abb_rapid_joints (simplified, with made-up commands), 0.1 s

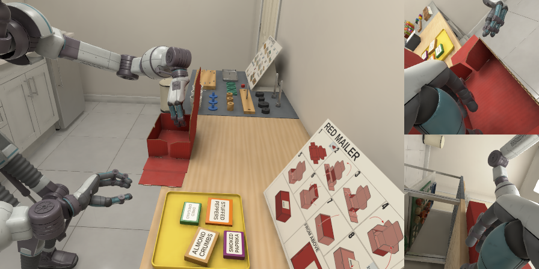R joints 7 44 -1 116 130 -39 -159, 574 -245 827, 90 36 -24, -29 92 27, 30, tips 22 33 153, 30 83 155, 6 83 155. L joints 83 38 -51 101 81 -78 -46, 728 75 944, 21 6 -98, 5 100 7, 30, tips 21 -33 153, 30 -83 155, 5 -83 154. Torso joints 441. Base. Camera 848 -1011 1460, -3 88 -47, 100 4 3
T_ROB_R: MoveAbsJ [7.0,44.4,-0.6,115.5,129.7,-39.0,-158.6], v10, fine, tool0;
T_ROB_R: g_MoveTo 29.7;
T_ROB_R: Set_thumb [21.6,32.9,153.2];
T_ROB_R: Set_index [29.9,82.9,154.6];
T_ROB_R: Set_middle [6.1,83.0,154.8];
T_ROB_L: MoveAbsJ [83.2,37.5,-51.4,101.0,80.7,-77.7,-46.0], v10, fine, tool0;
T_ROB_L: g_MoveTo 30.0;
T_ROB_L: Set_thumb [21.5,-32.7,152.9];
T_ROB_L: Set_index [30.2,-83.4,154.6];
T_ROB_L: Set_middle [5.4,-82.9,154.2];
Set_torso [441.1];
Set_base [0.0,0.0,0.0];

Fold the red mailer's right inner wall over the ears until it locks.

T_ROB_R: MoveAbsJ [7.1,43.6,-0.3,115.2,128.3,-39.8,-157.6], v40, fine, tool0;
T_ROB_R: g_MoveTo 30.0;
T_ROB_R: Set_thumb [21.7,32.8,153.2];
T_ROB_R: Set_index [29.9,82.5,154.3];
T_ROB_L: MoveAbsJ [80.4,37.3,-53.0,100.7,76.5,-73.9,-47.9], v300, fine, tool0;
T_ROB_L: g_MoveTo 30.2;
T_ROB_L: Set_thumb [21.1,-32.2,153.0];
T_ROB_L: Set_middle [5.4,-82.8,154.2];
Set_torso [441.9];
Set_base [0.0,-0.1,0.0];
